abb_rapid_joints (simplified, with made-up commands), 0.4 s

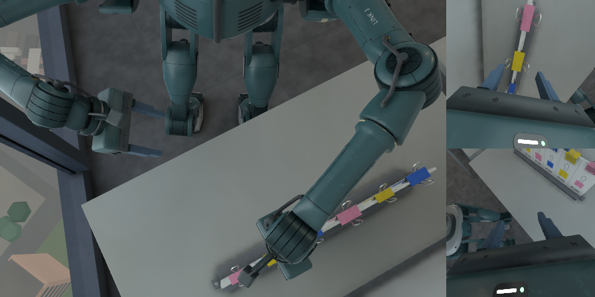R joints 93 63 -78 120 -56 64 -35, 376 -111 258, -1 71 -71, 100 1 -1, 69. L joints 116 16 -123 65 -62 78 -21, 588 139 205, 9 5 -99, -86 -49 -10, 66. Torso joints 332. Base. Camera 587 25 1003, -24 0 -97, -4 100 1
T_ROB_R: MoveAbsJ [93.2,63.2,-78.2,120.3,-56.0,64.0,-35.3], v10, fine, tool0;
T_ROB_R: g_MoveTo 69.3;
T_ROB_L: MoveAbsJ [116.2,16.3,-122.9,64.9,-61.7,78.2,-21.0], v10, fine, tool0;
T_ROB_L: g_MoveTo 66.3;
Set_torso [332.2];
Set_base [0.0,0.0,0.0];

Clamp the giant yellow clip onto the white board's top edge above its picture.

T_ROB_R: MoveAbsJ [93.2,63.2,-78.2,120.2,-55.9,64.1,-35.4], v10, fine, tool0;
T_ROB_L: MoveAbsJ [129.0,25.1,-122.9,93.0,-60.8,76.2,-5.6], v300, fine, tool0;
Set_base [0.0,0.1,0.0];
